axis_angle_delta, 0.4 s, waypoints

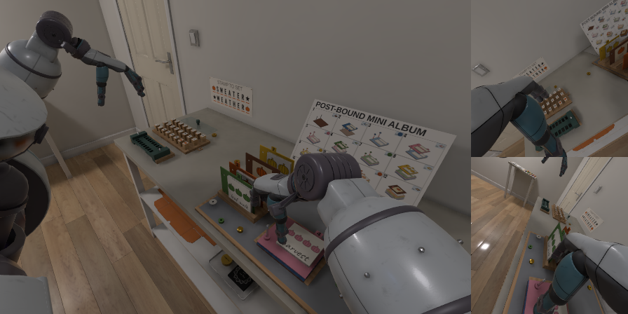R 600 -103 888, 0 5 -100, 24 97 5, 76, tips 22 -8 153, 21 122 154, 9 54 93. L 490 526 1084, 0 0 -100, -100 0 0, 119, tips 21 14 152, 30 -130 154, 6 -130 154. Base. Camera 279 -374 1353, 53 65 -55, 76 -65 -3

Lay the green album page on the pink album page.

right position: 0.3 1.6 6.3; rotation: 0.38 0.40 -0.84 12.2; gripper: 5.1; thumb: 0.0 1.8 0.0; index: 0.0 -1.8 0.0; middle: 0.0 0.0 0.0
left position: 0.0 0.0 0.0
base: 0.0 0.0 0.0
